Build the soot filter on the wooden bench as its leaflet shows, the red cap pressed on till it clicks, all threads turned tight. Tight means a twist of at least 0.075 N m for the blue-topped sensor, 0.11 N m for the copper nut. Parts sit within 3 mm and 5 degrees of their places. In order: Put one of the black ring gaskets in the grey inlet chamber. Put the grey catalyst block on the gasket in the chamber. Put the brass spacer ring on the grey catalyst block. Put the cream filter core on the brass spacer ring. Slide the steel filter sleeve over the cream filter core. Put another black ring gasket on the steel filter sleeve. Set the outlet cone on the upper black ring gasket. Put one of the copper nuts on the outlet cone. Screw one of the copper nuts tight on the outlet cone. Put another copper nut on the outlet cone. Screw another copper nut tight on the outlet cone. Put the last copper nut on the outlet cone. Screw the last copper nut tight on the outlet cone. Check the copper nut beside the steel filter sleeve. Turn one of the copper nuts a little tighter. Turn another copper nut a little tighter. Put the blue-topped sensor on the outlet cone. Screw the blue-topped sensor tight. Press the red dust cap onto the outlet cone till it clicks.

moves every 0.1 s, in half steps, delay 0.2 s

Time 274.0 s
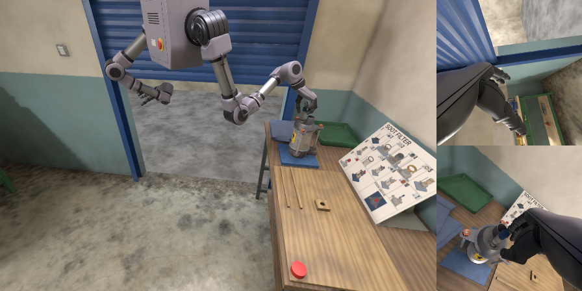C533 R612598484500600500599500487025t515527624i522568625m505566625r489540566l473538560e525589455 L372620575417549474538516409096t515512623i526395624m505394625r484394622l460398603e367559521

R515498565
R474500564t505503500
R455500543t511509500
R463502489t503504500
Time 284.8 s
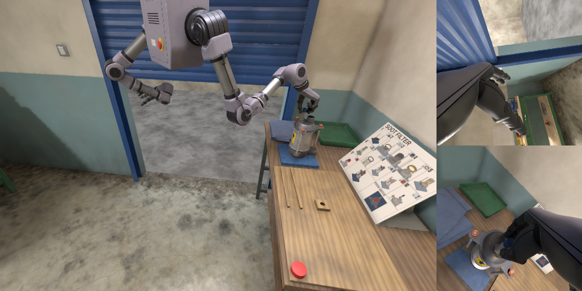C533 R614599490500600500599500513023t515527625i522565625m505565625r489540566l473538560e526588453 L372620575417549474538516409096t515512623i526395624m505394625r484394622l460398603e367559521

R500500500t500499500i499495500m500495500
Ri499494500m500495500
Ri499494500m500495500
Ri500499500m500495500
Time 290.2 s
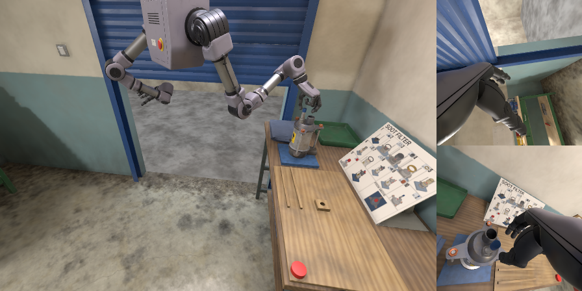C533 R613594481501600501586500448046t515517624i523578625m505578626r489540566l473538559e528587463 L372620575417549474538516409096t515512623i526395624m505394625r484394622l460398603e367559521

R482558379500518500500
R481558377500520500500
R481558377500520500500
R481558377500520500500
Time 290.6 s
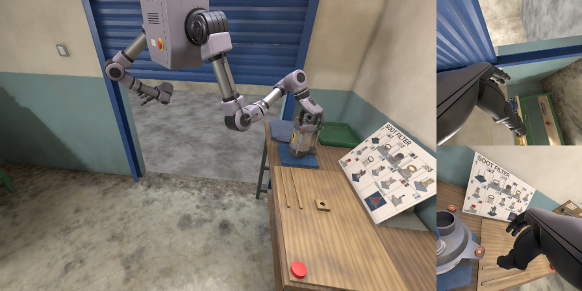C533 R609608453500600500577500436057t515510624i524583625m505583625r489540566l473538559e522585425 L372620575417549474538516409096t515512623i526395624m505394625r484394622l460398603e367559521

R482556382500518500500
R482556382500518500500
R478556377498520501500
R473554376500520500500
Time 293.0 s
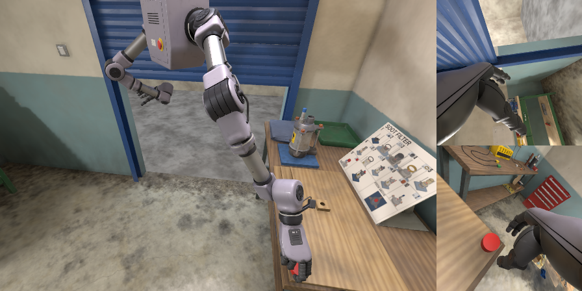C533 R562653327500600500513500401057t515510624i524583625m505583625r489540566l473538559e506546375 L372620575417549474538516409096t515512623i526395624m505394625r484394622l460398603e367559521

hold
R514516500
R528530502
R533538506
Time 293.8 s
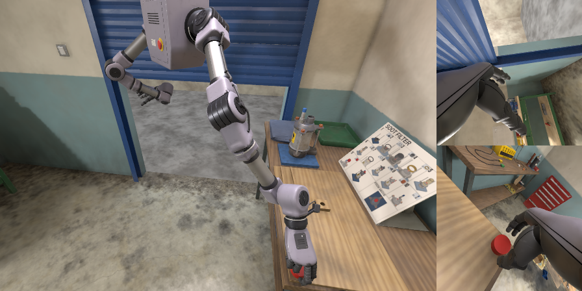C533 R568661328500600500513500401057t515510624i524583625m505583625r489540566l473538559e511561386 L372620575417549474538516409096t515512623i526395624m505394625r484394622l460398603e367559521

hold
hold
hold
hold
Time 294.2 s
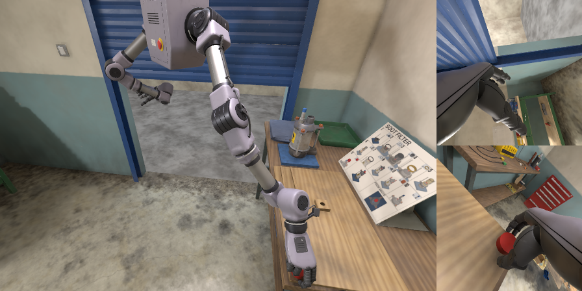C533 R568664328500600500513500401057t515510624i524583625m505583625r489540566l473538559e512564389 L372620575417549474538516409096t515512623i526395624m505394625r484394622l460398603e367559521

Rt500505500i500497500m500496500
Rt500506500i500495500m500495500
Rm500495500
Rt500504500i500495500m500495500
Rt500504500i500495500m500495500
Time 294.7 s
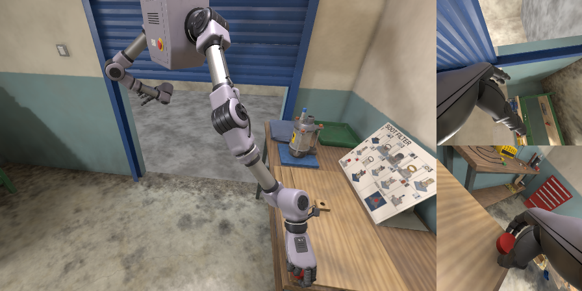C533 R568664328500600500513500401051t515514624i524580625m505580626r489540566l473538559e512564388 L372620575417549474538516409096t515512623i526395624m505394625r484394622l460398603e367559521

Ri500495500m500495500
Rt500503500i500495500m500495500
Rt500499500i499495500m500499500
Rt500506499i500497499m500497498
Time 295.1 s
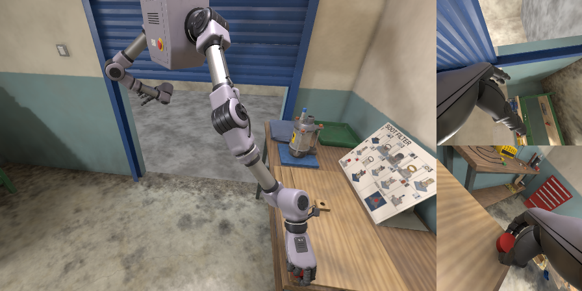C533 R568664328500600500513500401041t515518624i523575625m505574626r489540566l473538559e512564388 L372620575417549474538516409096t515512623i526395624m505394625r484394622l460398603e367559521

Rt501521496i499492498m500491497r500500498l500500498
Rt502528493i499489497m500488496r500500497
Rt503530492i499487497m500486496l500500497
Ri499486497r500500497
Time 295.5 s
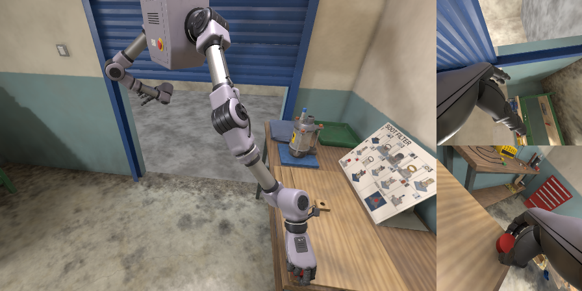C533 R568664328500600500513500401038t515519624i523572625m505573625r489540565l473538558e512564388 L372620575417549474538516409096t515512623i526395624m505394625r484394622l460398603e367559521

Rt503528492r500500497l500500498
Rl500500498
Rr500500497l500500498
hold
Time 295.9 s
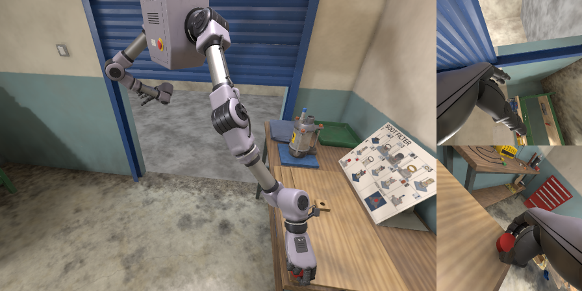C533 R568664328500600500513500401037t515520624i523572625m505573625r489540561l473538555e512564388 L372620575417549474538516409096t515512623i526395624m505394625r484394622l460398603e367559521

R501484502r500501497l500501498
R502456503
R511440524500490500500t503529491i499485496m500485495r500501498l500501498
R526446562500472500500t504533490i499483496m500483494r500501499l500501498
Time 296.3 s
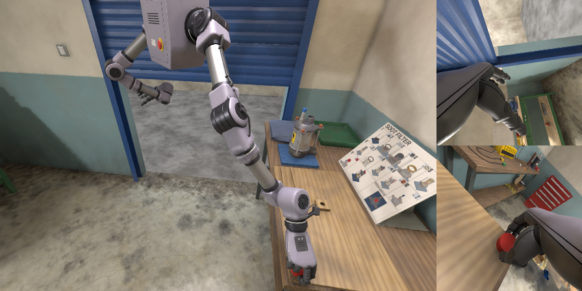C533 R569660329500600500513500401037t515520624i523572625m505573625r488541558l473539553e510559384 L372620575417549474538516409096t515512623i526395624m505394625r484394622l460398603e367559521

R537462600501458502500t504534488i499482495m500482493r500501499
R544470618501454502500r500501499l500501499
R548472620503452501500r500501499
R550472623503450501500
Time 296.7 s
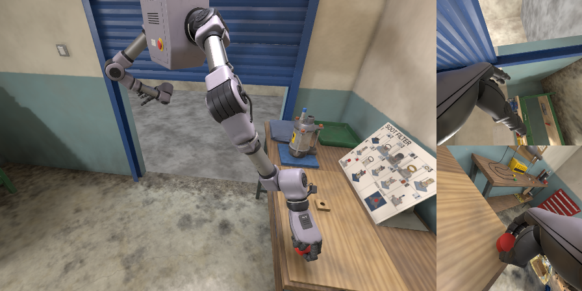C533 R574652343500600499533499405037t515520624i523572625m505573625r488542556l472540551e508546376 L372620575417549474538516409096t515512623i526395624m505394625r484394622l460398603e367559521

R548472620503450501500
R549472624502450499500
R548472623502450499500
R548472620501450502500
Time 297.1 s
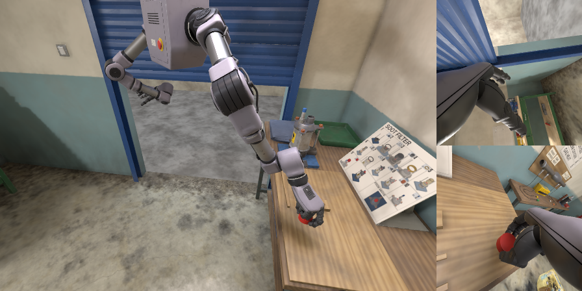C533 R585645371500600499566500425037t515521624i523572625m505573625r488543556l472540551e513539373 L372620575417549474538516409096t515512623i526395624m505394625r484394622l460398603e367559521

R549470617501450502500
R551466620502450499500
R548462620502452499500
R547456618502452499500
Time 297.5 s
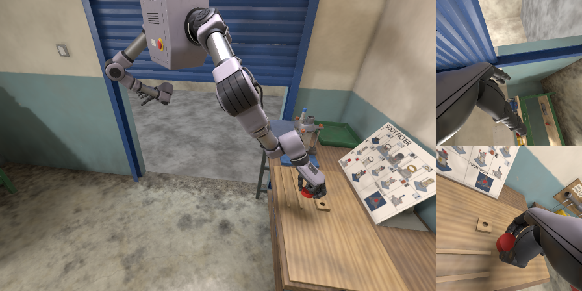C533 R595639395499600499588500453037t515521624i523572625m505573625r488543556l472540551e516541375 L372620575417549474538516409096t515512623i526395624m505394625r484394622l460398603e367559521

R548452615500454500500
R546446614500454500500
R543444609503456501500
R543440609502456499500
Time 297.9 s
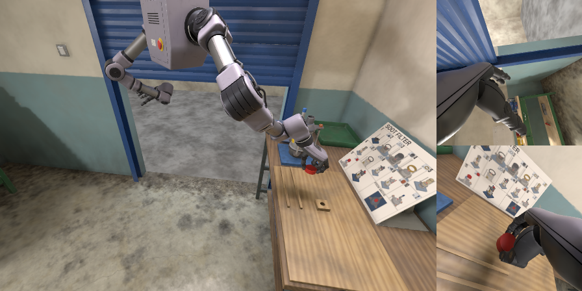C533 R604629419500600499599500484037t515521624i523572625m505573625r488543556l472540551e520546379 L372620575417549474538516409096t515512623i526395624m505394625r484394622l460398603e367559521

R544440610500456500500
R543440611500454500500
R544438610500454500500
R545438608500454500500
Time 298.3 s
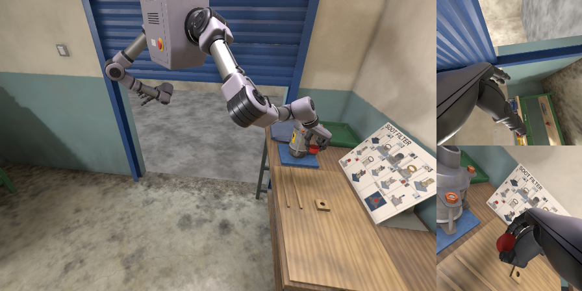C533 R613617442500600500599500515037t515521624i523572625m505573625r488543556l472540551e525556387 L372620575417549474538516409096t515512623i526395624m505394625r484394622l460398603e367559521

R544440610500456500500
R544438610502456499500
R544438610502456499500
R542440604500456500500
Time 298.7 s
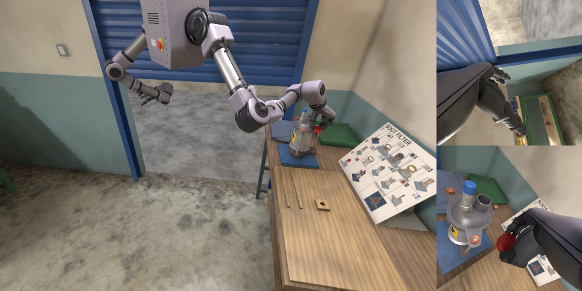C533 R622604464500600500589500545037t515521624i523572625m505573625r488543556l472540551e534570407 L372620575417549474537516409096t515512623i526395624m505394625r484394622l460398603e367559521

R537458589500462500500
R522490553499478498500
R509512523499490498500
R502512506
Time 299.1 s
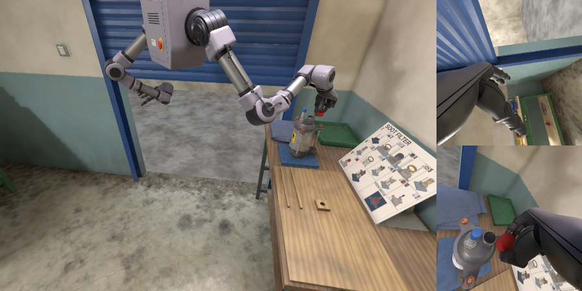C533 R629596481500600500575500566037t515521624i523572625m505573625r488543556l472540551e543574425 L372620575417549474538516409096t515512623i526395624m505394625r484394622l460398603e367559521

hold
R502500499500500500500
hold
R500500500
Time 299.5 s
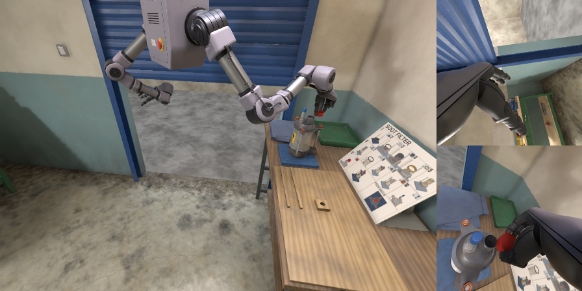C533 R629598483500600500574500567037t515521624i523572625m505573625r488543556l472540551e544575430 L372620575417549474538516409096t515512623i526395624m505394625r484394622l460398603e367559521

R491504508
R476510526
R469516533499500503500
R476520526
R488516511
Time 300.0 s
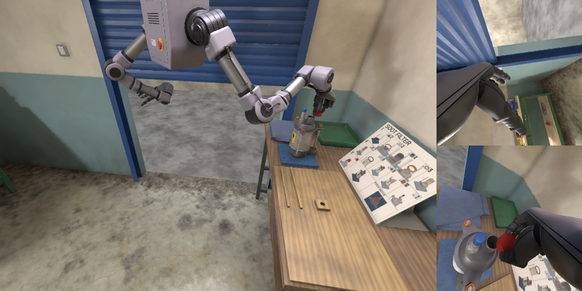C533 R626599486500600500574500567037t515521624i523572625m505573625r488543556l472540551e541578434 L372620575417549474538516409096t515512623i526395624m505394625r484394622l460398603e367559521

R497510502
hold
hold
hold
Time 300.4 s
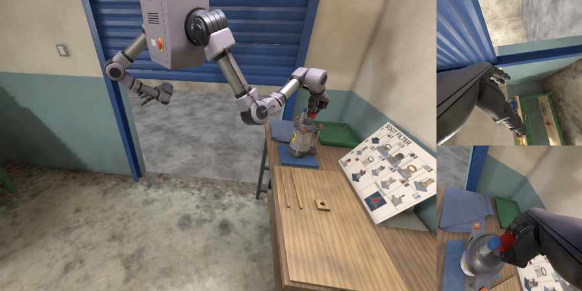C533 R624602488499600499574501567037t515521624i523572625m505573625r488543556l472540551e540580436 L372620575417549474538516409096t515512623i526395624m505394625r484394622l460398603e367559521

R500502500
R500506500
R500508500
R500510500
R501510502
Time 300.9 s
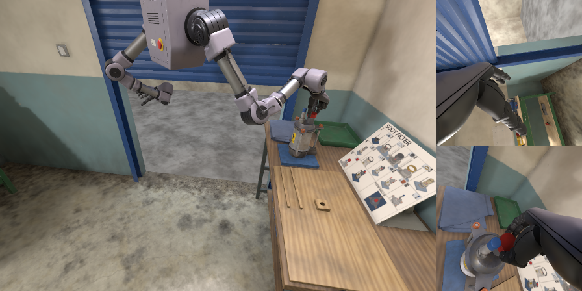C533 R624603488499600499574501567037t515521624i523572625m505573625r488543556l472540551e539580436 L372620575417549474538516409096t515512623i526395624m505394625r484394622l460398603e367559521

R501510502
R500510500
R499510498
R500510500
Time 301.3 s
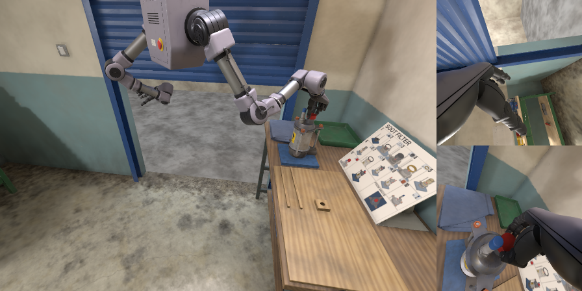C533 R624604489499600499574501567037t515521624i523572625m505573625r488543556l472540551e539580436 L372620575417549474538516409096t515512623i526395624m505394625r484394622l460398603e367559521

R500510500
R500510500
R500510500
R500512500t505535488m500483494
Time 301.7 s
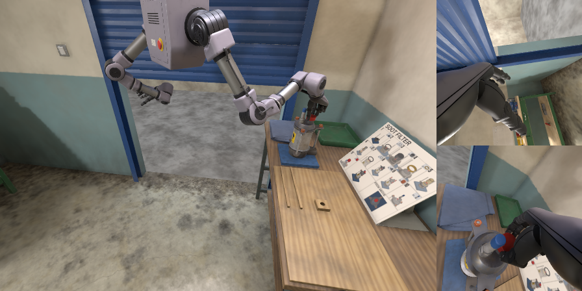C533 R624607488499600500574501567037t515521624i523572625m505573625r488543556l472540551e538581436 L372620575417549474538516409096t515512623i526395624m505394625r484394622l460398603e367559521

R497516499
R497516499
hold
R498500501
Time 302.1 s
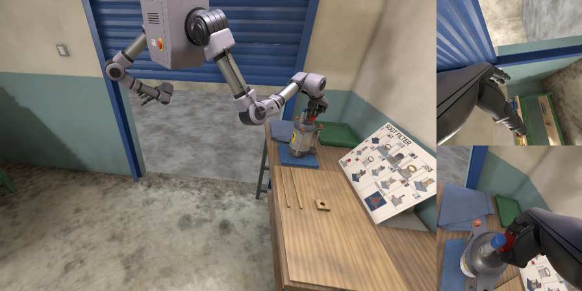C533 R624607488500600500574501567037t516520624i523571625m505572624r488543556l472540551e538581436 L372620575417549474538516409096t515512623i526395624m505394625r484394622l460398603e367559521

Rm500485495
hold
hold
hold
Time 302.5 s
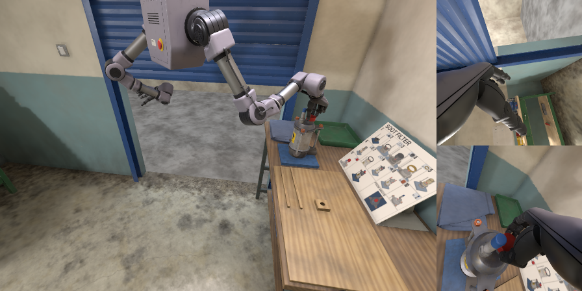C533 R624607488499600499574501567037t516520624i523571625m505572625r488543556l472540551e538581437 L372620575417549474538516409096t515512623i526395624m505394625r484394622l460398603e367559521

hold
R500498500
R500496500
hold
R500496500
hold
hold
R500500500
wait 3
Rt502522495i499490498m500490498
Rt500504500i500498500m500498500
Rt500499500i500501500m500501500
hold
Rt500500499i500501500
Rm500501500
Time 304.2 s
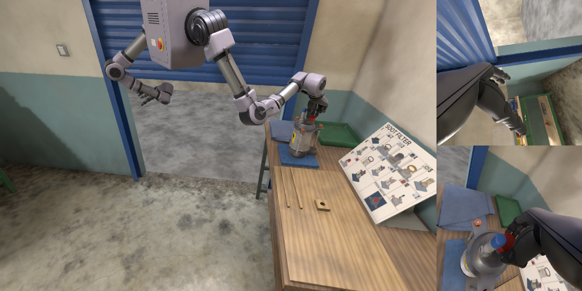C533 R624607488499600500574501567041t515518624i523574625m505574625r488543556l472540551e538581436 L372620575417549474538516409096t515512623i526395624m505394625r484394622l460398603e367559521

Rt500497500i500504500m500504500
Rt500493500i501508500m500508500r500498504l500499503
Rt500493501i501508500m500508500r500497506l501498505
Rt500496501i500504500m500504500r500497507l501498506
Rr500499506l500499505
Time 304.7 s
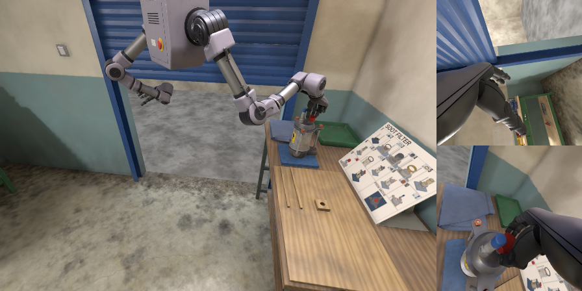C533 R624607488499600499574501567054t515512624i524581625m505581625r488541559l473539554e538581436 L372620575417549474538516409096t515512623i526395624m505394625r484394622l460398603e367559521

Rt500501500r500500504
Rr500501503l500500502
hold
hold
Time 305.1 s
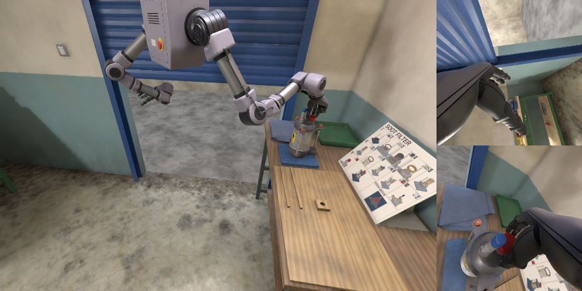C533 R624607488499600499574501567055t515511625i524582625m505582625r489540566l473538559e538581436 L372620575417549474538516409096t515512623i526395624m505394625r484394622l460398603e367559521

R500468500
R497434499
R491408501
R475408503502500499500
R436432510510500490500
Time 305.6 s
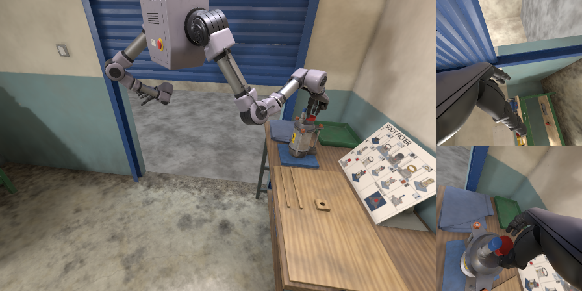C533 R624600488499600500574501567055t515512624i524582625m505582625r489540566l473538559e540579436 L372620575417549474538516409096t515512623i526395624m505394625r484394622l460398603e367559521

R397458512518500483500
R370482516520500479500
R370490519520498479500
R398494517516498484500
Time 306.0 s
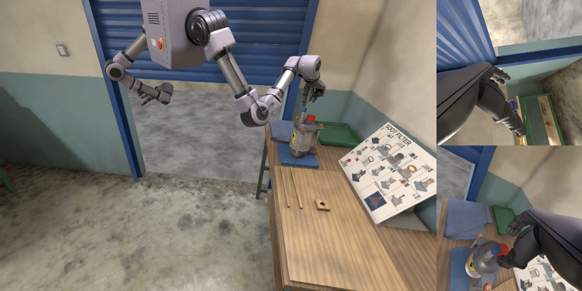C533 R609585490508599507574489567055t515512624i524582625m505582625r489540566l473538559e530581424 L372620575417549474538516409096t515512623i526395624m505394625r484394622l460398603e367559521

R425496510512500489500
R460498506
R485500503
hold
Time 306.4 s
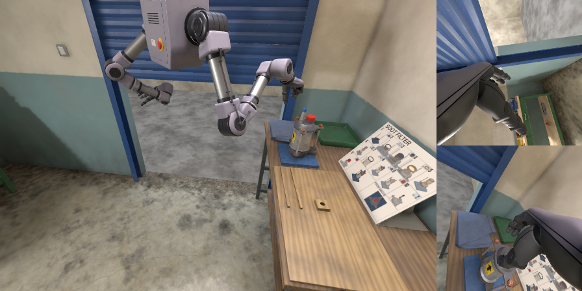C533 R590584494519597517571474565055t515512624i524582625m505582625r489540566l473538559e513587423 L372620575417549474538516409096t515512623i526395624m505394625r484394622l460398603e367559521

hold
hold
R500500500502500499500
hold
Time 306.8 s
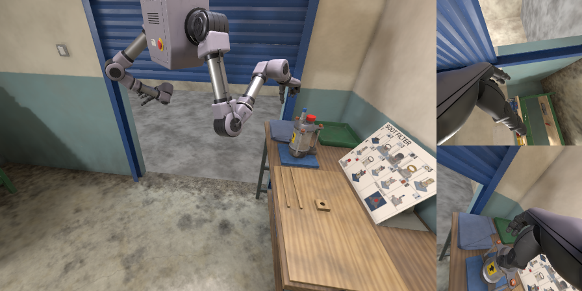C533 R589584494519597517571474565055t515512624i524582625m505582625r489540566l473538559e513587424 L372620575417549474538516409096t515512623i526395624m505394625r484394622l460398603e367559521

hold
hold
hold
hold
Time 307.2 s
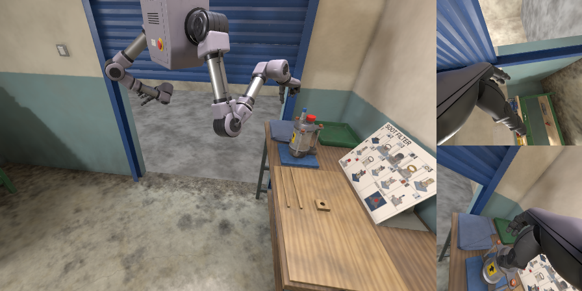C533 R589584494519596518571474565055t515512624i524582625m505582625r489540566l473538559e512587423 L372620575417549474538516409096t515512623i526395624m505394625r484394622l460398603e367559521

hold
hold
hold
hold
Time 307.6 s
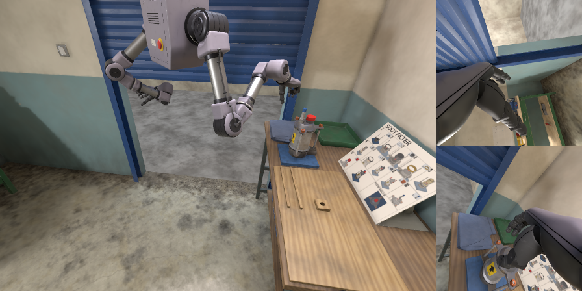C533 R589584494519596518571474565055t515512624i524582625m505582625r489540566l473538559e512587423 L372620575417549474538516409096t515512623i526395624m505394625r484394622l460398603e367559521

hold
hold
hold
hold
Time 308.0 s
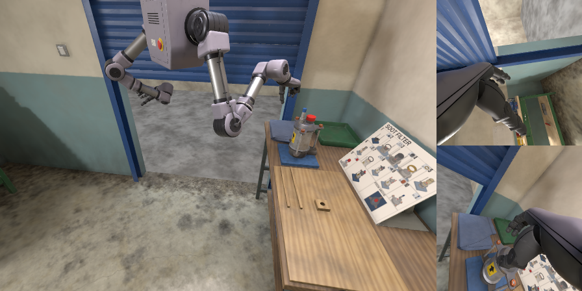C533 R589584494519596518571474565055t515512624i524582625m505582625r489540566l473538559e512587423 L372620575417549474538516409096t515512623i526395624m505394625r484394622l460398603e367559521

done
